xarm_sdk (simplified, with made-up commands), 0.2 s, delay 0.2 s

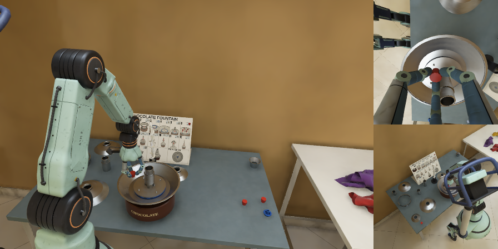R 357 -62 223, 1 0 -100, 93 -38 0, 20, tips 0 -17 146, 14 9 145, -17 10 146. Base. Camera -441 -356 913, 88 6 -47, 9 -100 4
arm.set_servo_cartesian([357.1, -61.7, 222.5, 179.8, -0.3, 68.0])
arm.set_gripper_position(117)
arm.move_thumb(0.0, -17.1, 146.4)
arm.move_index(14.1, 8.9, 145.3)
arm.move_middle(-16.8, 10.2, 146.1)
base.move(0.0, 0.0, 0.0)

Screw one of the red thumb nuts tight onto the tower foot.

arm.set_servo_cartesian([352.6, -84.2, 166.4, 179.9, 0.2, 67.9])
arm.set_gripper_position(30)
arm.move_thumb(0.0, -1.9, 139.1)
arm.move_index(-1.6, -0.5, 136.1)
arm.move_middle(1.7, -1.6, 135.7)
base.move(0.2, 0.0, 0.0)
